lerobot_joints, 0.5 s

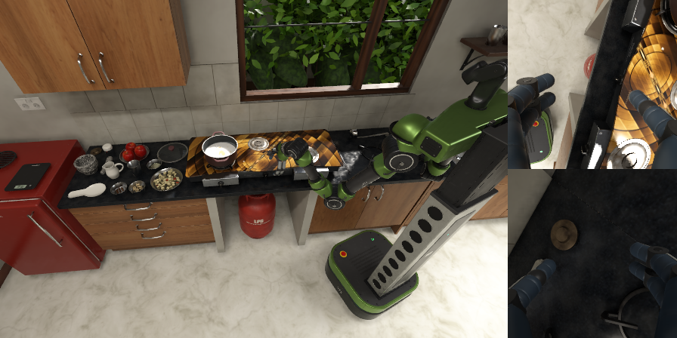R joints 50 5 110 45 -74 104, 485 -564 861, 38 -29 -88, -89 -38 -26, 83, tips 0 -51 145, 12 50 147, -12 50 147. L joints 50 23 125 36 -101 139, 461 559 1043, 25 22 -94, 96 -17 22, 84, tips 0 51 146, 12 -50 147, -12 -50 147. Torso joints 558. Base. Camera -366 1061 1982, 64 -30 -71, -43 -90 -1
{"right_j1.pos": 50.2, "right_j2.pos": 5.2, "right_j3.pos": 109.5, "right_j4.pos": 45.0, "right_j5.pos": -73.9, "right_j6.pos": 104.1, "right_grip.pos": 66, "right_thumb_x.pos": 0.0, "right_thumb_y.pos": -50.7, "right_thumb_z.pos": 145.4, "right_index_x.pos": 11.5, "right_index_y.pos": 49.6, "right_index_z.pos": 146.5, "right_middle_x.pos": -11.5, "right_middle_y.pos": 49.6, "right_middle_z.pos": 146.5, "left_j1.pos": 49.6, "left_j2.pos": 22.6, "left_j3.pos": 125.3, "left_j4.pos": 35.9, "left_j5.pos": -100.5, "left_j6.pos": 139.1, "left_grip.pos": 66, "left_thumb_x.pos": 0.0, "left_thumb_y.pos": 51.1, "left_thumb_z.pos": 145.8, "left_index_x.pos": 11.5, "left_index_y.pos": -49.8, "left_index_z.pos": 147.0, "left_middle_x.pos": -11.5, "left_middle_y.pos": -49.8, "left_middle_z.pos": 147.0, "t1.pos": 557.7, "forward.pos": 0.0, "left.pos": 0.0, "turn_left.pos": 0.0}

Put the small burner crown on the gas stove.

{"right_j1.pos": 43.9, "right_j2.pos": 21.8, "right_j3.pos": 89.2, "right_j4.pos": 40.3, "right_j5.pos": -71.5, "right_j6.pos": 109.8, "right_grip.pos": 66, "right_thumb_x.pos": 0.0, "right_thumb_y.pos": -51.2, "right_thumb_z.pos": 145.4, "right_index_x.pos": 11.5, "right_index_y.pos": 49.1, "right_index_z.pos": 146.5, "right_middle_x.pos": -11.5, "right_middle_y.pos": 49.1, "right_middle_z.pos": 146.5, "left_j1.pos": 49.8, "left_j2.pos": 22.5, "left_j3.pos": 125.4, "left_j4.pos": 36.1, "left_j5.pos": -100.6, "left_j6.pos": 139.0, "left_grip.pos": 67, "left_thumb_x.pos": 0.0, "left_thumb_y.pos": 51.3, "left_thumb_z.pos": 146.0, "left_index_x.pos": 11.5, "left_index_y.pos": -50.2, "left_index_z.pos": 147.0, "left_middle_x.pos": -11.5, "left_middle_y.pos": -50.2, "left_middle_z.pos": 147.0, "t1.pos": 557.7, "forward.pos": -0.1, "left.pos": 0.2, "turn_left.pos": 0.0}
